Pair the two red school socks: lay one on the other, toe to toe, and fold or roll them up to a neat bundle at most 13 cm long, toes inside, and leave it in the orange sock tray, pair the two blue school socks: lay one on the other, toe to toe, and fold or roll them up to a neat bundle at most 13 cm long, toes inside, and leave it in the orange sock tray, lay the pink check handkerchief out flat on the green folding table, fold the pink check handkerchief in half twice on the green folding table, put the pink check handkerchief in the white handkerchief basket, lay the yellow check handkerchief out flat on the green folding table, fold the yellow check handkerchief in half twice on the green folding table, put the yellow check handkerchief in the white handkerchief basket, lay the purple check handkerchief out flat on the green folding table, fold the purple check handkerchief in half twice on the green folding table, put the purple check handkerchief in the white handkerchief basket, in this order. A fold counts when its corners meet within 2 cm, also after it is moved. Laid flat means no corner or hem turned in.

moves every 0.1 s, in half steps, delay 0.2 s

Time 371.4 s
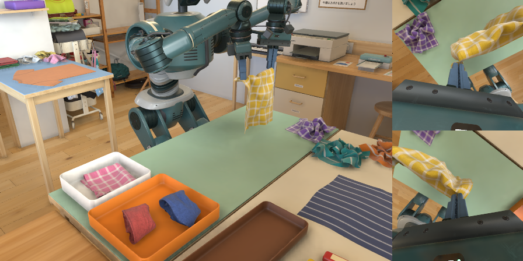C525 R541578517512599507504507400003e473550480 L571578550494599488401492489002e602527628

R501490455e486502497 L504490453
R502492461e488502497 L502492459
R501494465e492500498 L503494466
R502496469e494500499 L503494470
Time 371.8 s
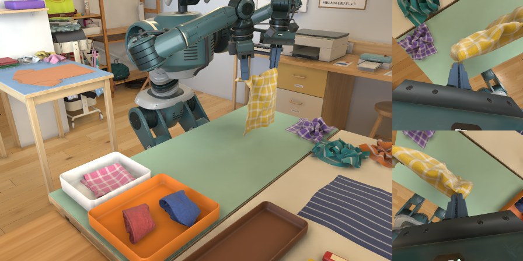C525 R541575507511599507504507400003e469549479 L572575539493599487401492489002e599526617

R502498476e496502499 L502496476
R501500486e498502500 L501500486
Re498500500
L500500500
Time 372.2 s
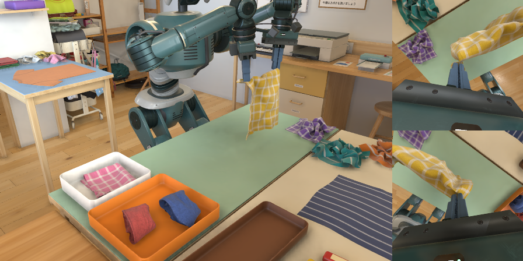C525 R542574501511599507504507400003e468549479 L572574533494599487401492489002e597525612

hold
hold
hold
hold
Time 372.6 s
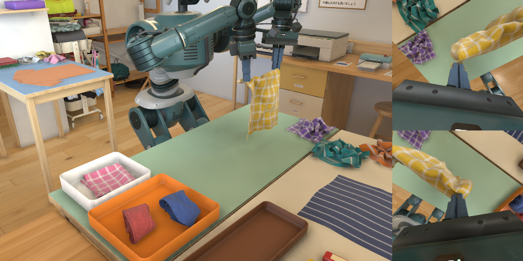C525 R542574500511599507504507400003e468549478 L572574533494599487401492489002e597525611

hold
hold
hold
hold
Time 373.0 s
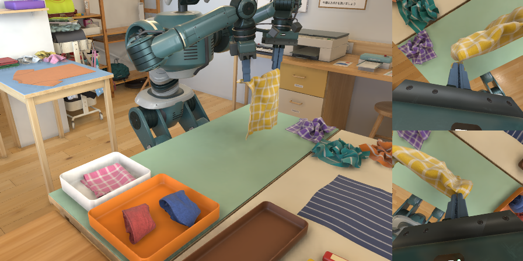C525 R542574500511599507504507400003e468549479 L572574533494599487401492489002e597525611

R503500495 L503500495
R507500487 L507500487
R509500482e501494502 L510502484
R511502480500500498500e497486503 L513502481
R514500479 L514500479
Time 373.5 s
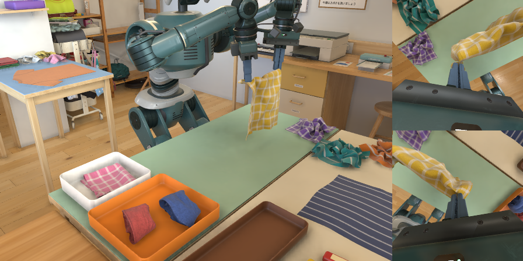C525 R543574499511599507504507400003e468549479 L573574531494599487401492489002e597526610

R515500475 L514500477
R515504473 L515504475
R516508471 L518508471
R518508471498500500500 L519508472
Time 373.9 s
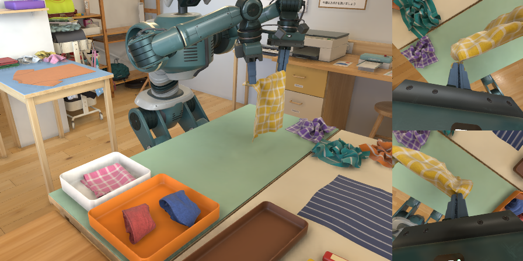C525 R546574494512599508504507400003e469547479 L576575526493599487401492489002e595528607

R518508469 L519508472
R518510471 L518510471
R517512473 L517512473
R516512477 L517512475
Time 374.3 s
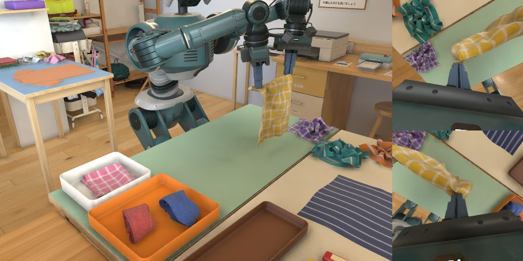C525 R549576487512599507504507400003e472548480 L580576520493599487401492489002e594530602

R516514479 L518512480
R516518479 L515518481e492506483
R516522479 L515522481
R515524483 L515524481
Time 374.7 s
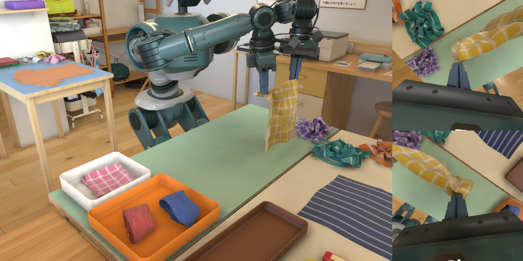C525 R553579482512599507504507400003e475549480 L584579515493599488401492489002e592533597

R512526486 L512526485
R506528491 L508528492
R503528495 L503528497
R498526501 L498526501
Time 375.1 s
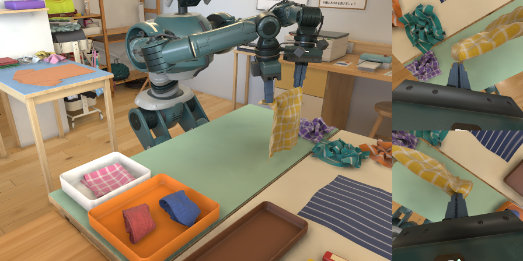C525 R556585479512599507504507400003e477551481 L587585512493599487401492489002e591535594

R492524508 L492524508
R486524513 L486522513
R486522515 L484524515
R484524515 L483524516
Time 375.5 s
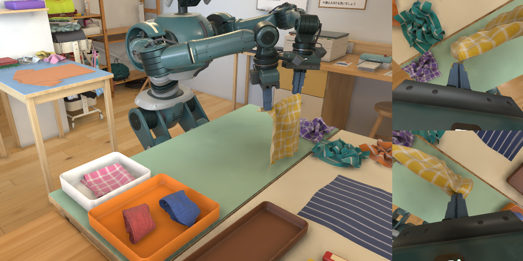C525 R555590479512599507504507400003e476554480 L586590512494599487401492489002e592538594

R482524516 L483524516
R481522518 L483524516e507498512
R481522518 L481524518
R481524520 L481522520
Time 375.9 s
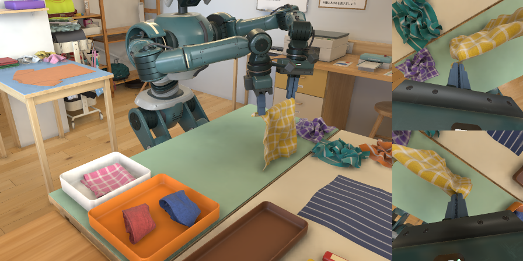C525 R551595483512599507504506400003e471556479 L582596516494599487401492489002e594539597

R479524519 L478524521
R478524521 L478524521
R476524521 L478524521
R476524523 L478524523
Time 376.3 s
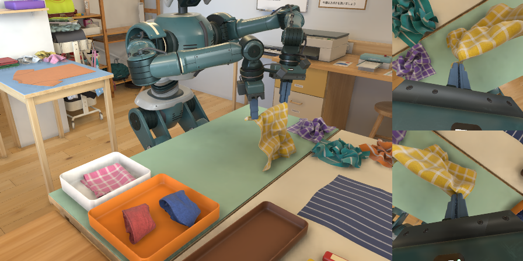C525 R547601487512599507504506400003e467559478 L578601520494599487401492489002e596540600

R478524523 L476524523
R478526521 L478522521
R478524521501500502500 L478522521
R476524523 L476524523
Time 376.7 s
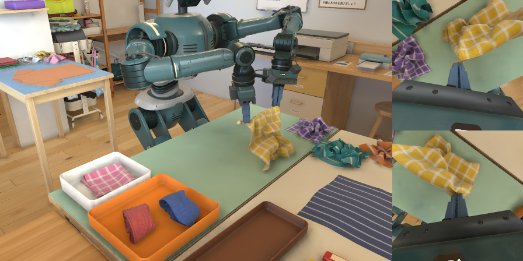C525 R542606492512599507504506400003e462562477 L573606525494599487401492489002e598541602

R476524523 L476524523e503498505
R476522521 L478524521
R476524521 L478524523
R478524523 L476524523
